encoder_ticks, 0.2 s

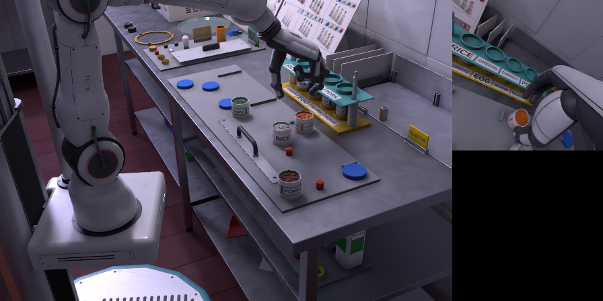R joints -32 0 110 -31 42 21, 562 280 128, 1 0 -100, 98 21 1, 67, tips 21 21 177, 34 110 178, 9 109 178, -14 57 94, -30 55 85. Torso joints 323. Camera 378 -976 722, -1 85 -53, 100 -2 -5
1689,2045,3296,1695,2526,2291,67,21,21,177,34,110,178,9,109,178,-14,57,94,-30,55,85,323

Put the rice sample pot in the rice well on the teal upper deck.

1713,1982,3387,1685,2512,2319,61,21,23,177,34,107,178,9,106,178,-14,57,94,-29,56,84,323
